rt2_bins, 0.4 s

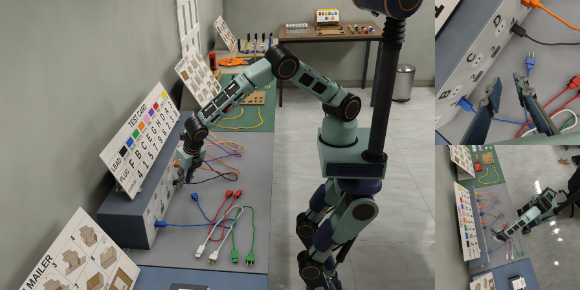R 620 204 144, 30 -23 -93, -64 -77 -2, 27. Base. Camera 260 1380 968, 16 -86 -48, -99 -15 -7

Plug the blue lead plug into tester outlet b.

0 116 80 85 122 121 56 205 128 128 128
